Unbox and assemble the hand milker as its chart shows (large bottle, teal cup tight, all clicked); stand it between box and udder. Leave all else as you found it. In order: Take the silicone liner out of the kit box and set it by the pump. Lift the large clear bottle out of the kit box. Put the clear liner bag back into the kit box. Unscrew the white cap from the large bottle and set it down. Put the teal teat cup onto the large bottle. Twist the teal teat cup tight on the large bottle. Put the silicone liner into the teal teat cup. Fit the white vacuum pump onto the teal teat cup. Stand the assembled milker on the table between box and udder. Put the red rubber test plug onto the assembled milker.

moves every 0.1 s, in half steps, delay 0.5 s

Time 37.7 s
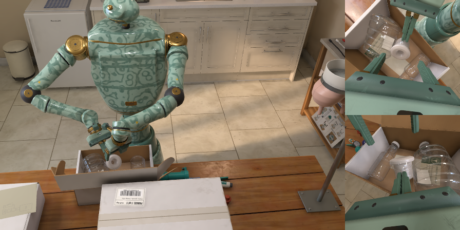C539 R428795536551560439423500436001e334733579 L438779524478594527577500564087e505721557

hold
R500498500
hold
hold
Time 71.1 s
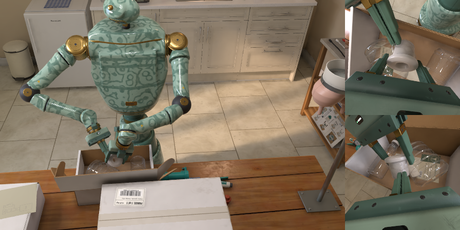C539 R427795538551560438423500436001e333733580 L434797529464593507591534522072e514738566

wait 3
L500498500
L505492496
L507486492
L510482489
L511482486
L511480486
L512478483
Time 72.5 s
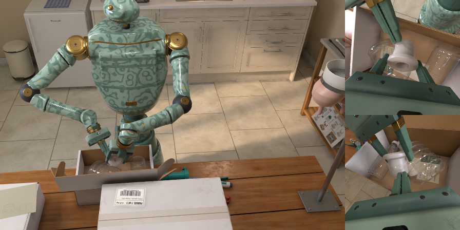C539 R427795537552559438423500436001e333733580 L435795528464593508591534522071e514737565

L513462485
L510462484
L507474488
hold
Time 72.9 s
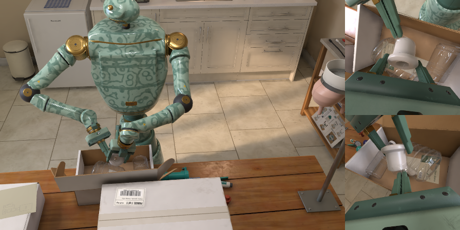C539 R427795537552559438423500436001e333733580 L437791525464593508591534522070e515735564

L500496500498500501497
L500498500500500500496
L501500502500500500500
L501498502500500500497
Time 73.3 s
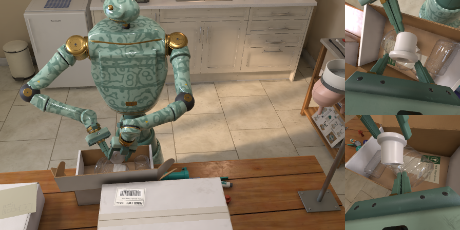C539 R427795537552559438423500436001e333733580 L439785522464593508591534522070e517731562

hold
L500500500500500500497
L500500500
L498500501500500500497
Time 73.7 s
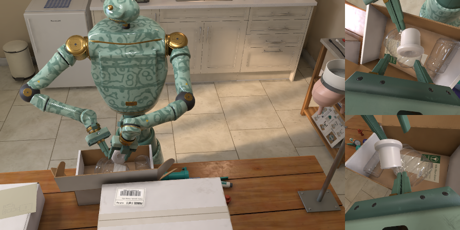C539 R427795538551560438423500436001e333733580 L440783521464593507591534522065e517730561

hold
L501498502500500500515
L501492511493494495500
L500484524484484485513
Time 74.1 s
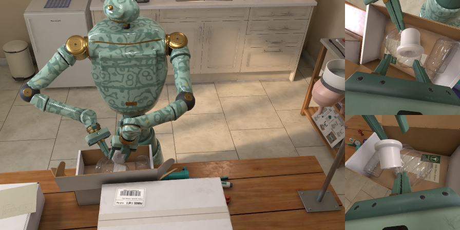C539 R427795538551560438423500436001e333733580 L440782521464593507591534522059e517730561

L499482534478478482500
L498486537477478480500
L495494536476476478500
L491502537475474476500
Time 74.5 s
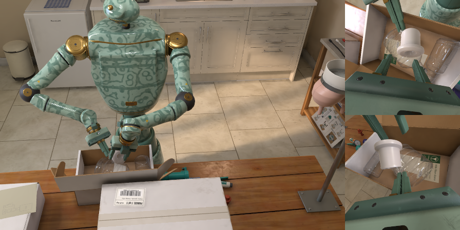C539 R427795538551560438423500436001e333733580 L440783521464593507591534522056e517730561

L492508535475476476500
L492510530479478479500
L494518516487484486500
L497528499493494495500
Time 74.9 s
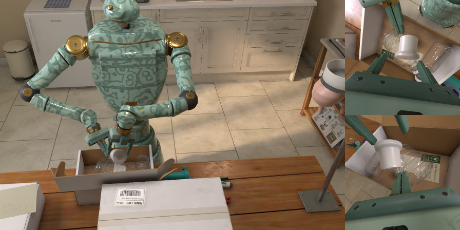C539 R427795538551560438423500436001e333733580 L440780526474596491591528530082e521728561

L499534489
L501536488500500500500
L501538488
L500536487
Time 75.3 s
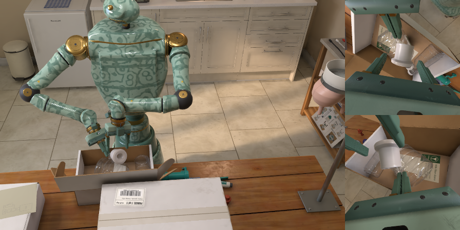C539 R427795538551560438423500436001e333733580 L438781534496595468588519543082e513725559

L500524491
L501508497500500500497
hold
L501498502500500500497
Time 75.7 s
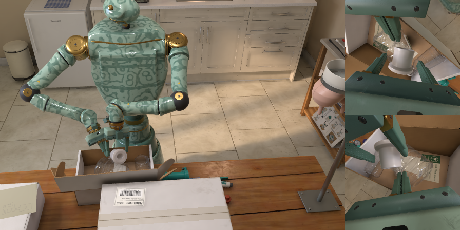C539 R427795538551560438423500436001e333733580 L438788533499594465588518545082e510729560

hold
L500500500500500500497
hold
L498498501500500500497
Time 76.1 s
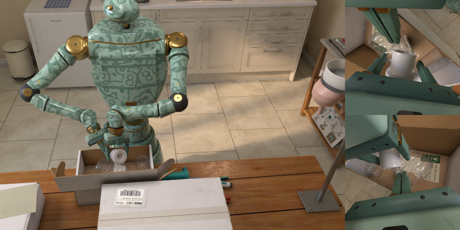C539 R427795538551560438423500436001e333733580 L438793531499594465588517545080e509731561

hold
L501498502500500500497
L501500502
L500500500500500500497
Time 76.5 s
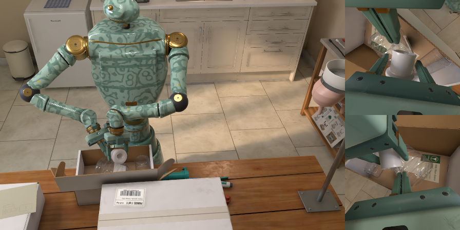C539 R427795538551560438423500436001e333733580 L438793531499594465588517545073e509731561

L500500500
L500498500500500500497
hold
L501500502500500500497
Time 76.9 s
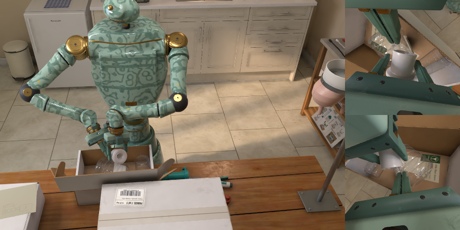C539 R427795538551560438423500436001e333733580 L438793531499594465588517545067e509731561

L501500502
L500500500500500500497
hold
hold
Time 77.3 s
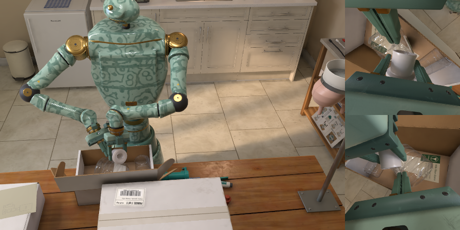C539 R427795538551560438423500436001e333733580 L438793531499594466588517545061e509731561

hold
hold
hold
hold
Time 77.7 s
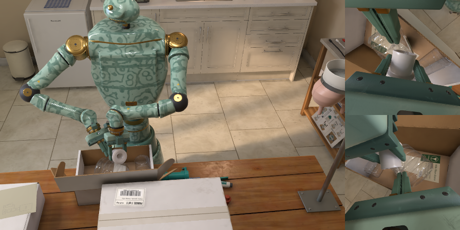C539 R427795538551560438423500436001e333733580 L438793531499594466588517545057e509731561

L503490496
L507480492
L510474489
L509472487
L512468488
L512464488
L515458489
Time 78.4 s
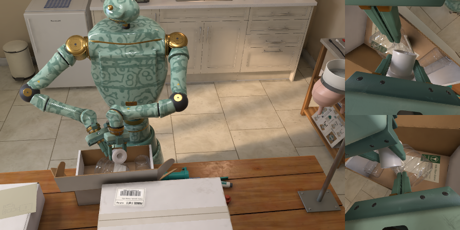C539 R427795538551560438423500436001e333733580 L438792531499594466588517545057e510731561

L514456493
L513460496
L512462497
L507474497
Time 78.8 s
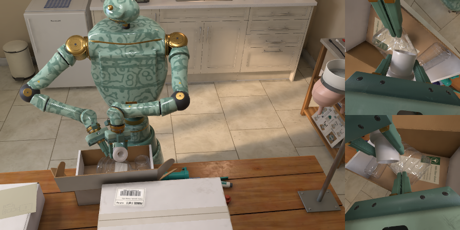C539 R427795537552559438423500436001e333733580 L440787529499594467588517545057e511728560

hold
L501498502
hold
hold
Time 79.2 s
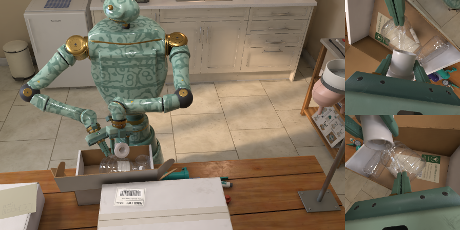C539 R427795538551560438423500436001e333733580 L443778527499594466588517545057e515723558

hold
hold
hold
hold
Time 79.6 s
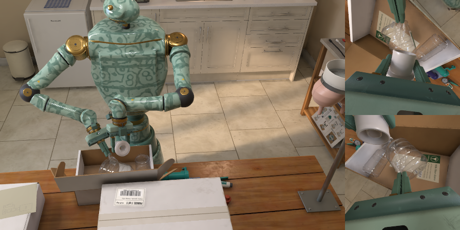C539 R427795538551560438423500436001e333733580 L444776527499594466588517545057e515721557

hold
hold
hold
hold
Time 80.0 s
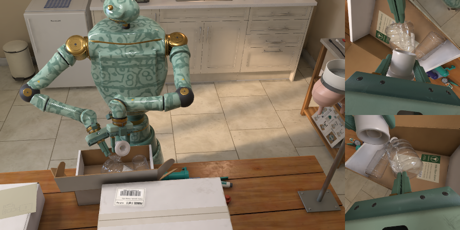C539 R427795538551560438423500436001e333733580 L444776527499594466588517545057e516721557

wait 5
L508496503
L520490506
L541482511
L560478514
L573482514
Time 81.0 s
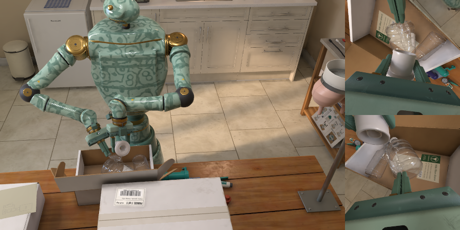C539 R427795538551560438423500436001e333733580 L444776527499594466588517545057e515721557

R503500501503500501500 L584486509
R509500505512506507500 L592494503
R517500507523510516500 L601502498
R520502510530512521500 L604506495500496500500
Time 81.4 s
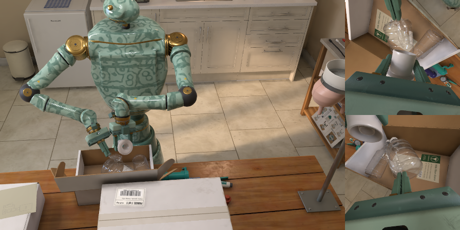C539 R427795538551560438423500436001e333733580 L447775528499594466588517545057e520720557

R521504512532512520500 L601508494501490502500
R520506515532512520500 L594512497502476508500
R519508513532512520500e556494451 L585516502504460513500
R519510513532512520500e559492452 L574518507507440519500
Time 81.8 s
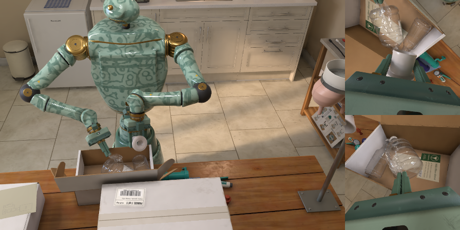C539 R427795538549563440422501437001e334733578 L466771530499594465588518545057e538717562

R519514513530512521500 L567520510509424524500
R519516513530512521500 L561522513508414527500
R519514513529512519500 L559524512508410525500
R513506509519508511500 L559524512509408523500
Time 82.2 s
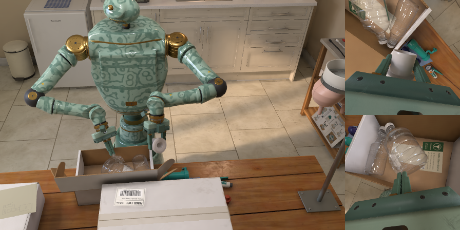C539 R432796540534581453417502445001e343733569 L487773529499594466583520553057e556717572

R504502503506502504524 L559524512509408523500
R498500501 L558524514509408523500
R498498501 L558522514508406521500
R501488502 L559522512507406519500
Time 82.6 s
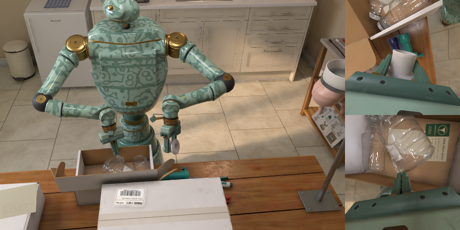C539 R436800543517594471412501453001e356732560 L502778530500596471539527588057e565718582

R501474502 L559522512508408516500
R500450500 L558524514508408516500
R499430498501500502503 L557524513507406514500
R505428487503498501500 L557524513508408512500
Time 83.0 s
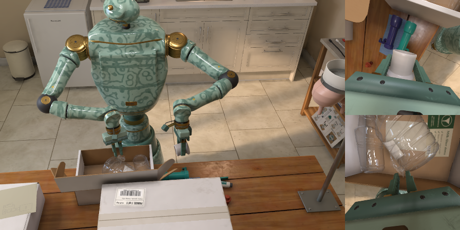C539 R437801544511597478411500455018e360731557 L513782532501597477478523595057e571718590

R510438469503492501507 L554526512507414510500
R515456448504486503500 L545536510503428507500
R520476431506482504509 L532546507503448505500
R526490419507478505500 L518560505502472504500
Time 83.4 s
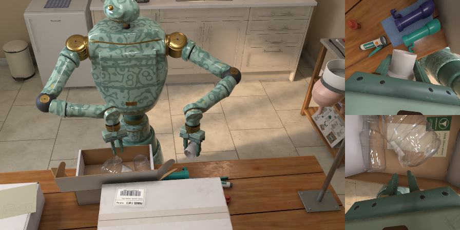C539 R438795544511597478411500455025e360728556 L528788535502599484414509550057e575717596

R527496412507476505507 L507568501500488500500
R524498415506478504500 L503564501
R522498425504480503500 L501554502
R516498446501484502500 L499544503500502500500
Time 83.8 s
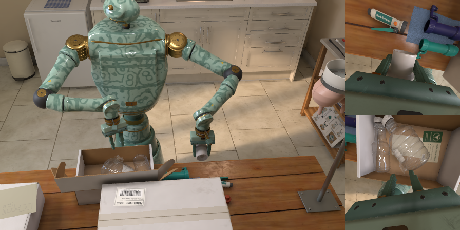C539 R439782537511597480413500450035e361720552 L539795538502600490401501489057e576718600

R509500467501490502500 L498534501
R504500485 L498518501
R500498496500500500503 L500504500500500500533
hold
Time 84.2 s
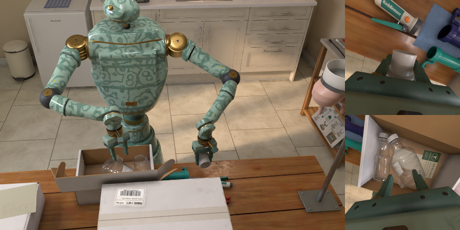C539 R444781521510599487422500438051e370718548 L542807538502600492403500475057e574724600

L498498501
hold
hold
hold
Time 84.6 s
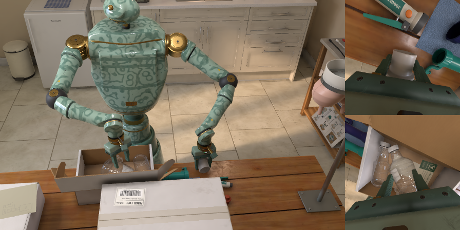C539 R447781511510599491428501430051e377718547 L542817538502600492403500475057e572727599

L500492500
L501456502
L499416503
L498396505
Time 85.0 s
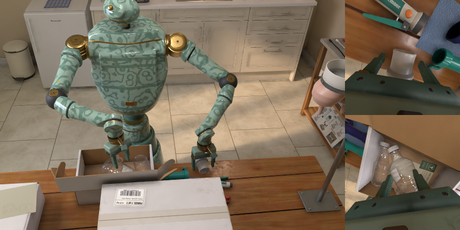C539 R447781511510599491428501431054e377718547 L542817538502600492403500475090e571727599

L498402505500500500500
L499440503
L500478500
hold
hold
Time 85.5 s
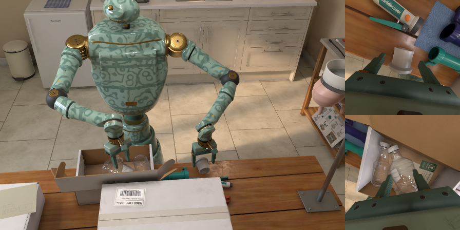C539 R447781511510599491428501431054e377718547 L542810538502600492403500475090e574723600

R518512496503490505500
R535524490507482510500
R543528488511480513500
R540524490510480511500
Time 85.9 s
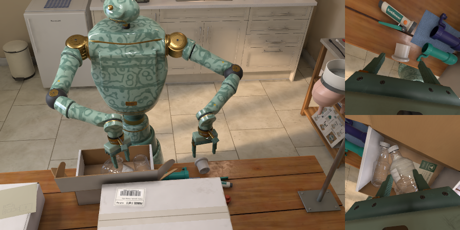C539 R447781511510599490428501431054e377718547 L541794539502600491403500475090e577717602

R523514498505486506500
R507504501
hold
hold
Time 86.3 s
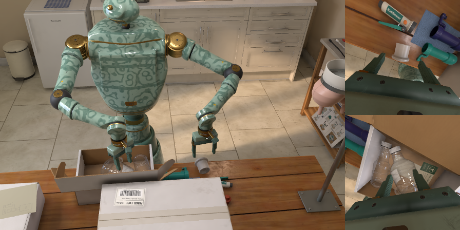C539 R451783509507600494433500426054e384719547 L541794539502600492403500475090e577717602

R505524496
R509546491
R509552491
R507548492
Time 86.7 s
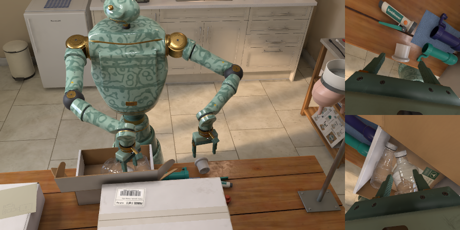C539 R456787508502600499441500420054e395719547 L542794539502600492403500475090e577717602

R506542495
R504536498
R502532499
R500532500
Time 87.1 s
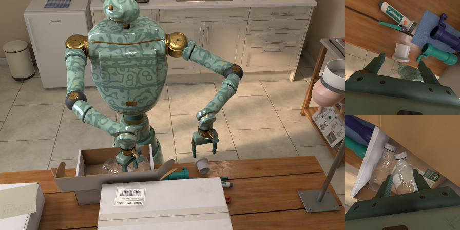C539 R457792507502600499440500420054e398722548 L541794539502600492403500475090e577717602

R500532500
R500528500
R500518500
hold
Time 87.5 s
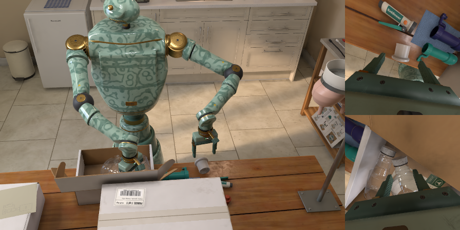C539 R458801506502600499440500420054e404726551 L541794539502600492403500475090e577717602

hold
R498498501500500500476
hold
hold
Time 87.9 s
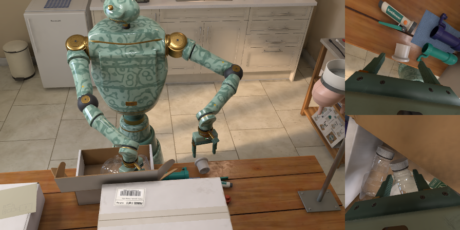C539 R458807506502600499440500420054e408729554 L541794539502600492403500475090e577717602

hold
hold
hold
R498490501
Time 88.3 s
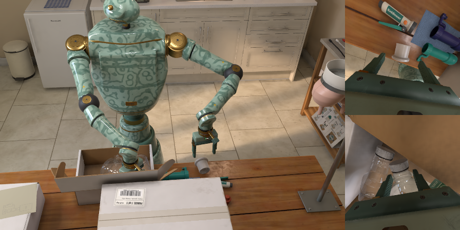C539 R458809506502600499441500420046e409729554 L541794539502600492403500475090e577717602

R496478502
R494458505
R490440507e457474476
R488430508e457466476
R489428510e461464479
R489426510
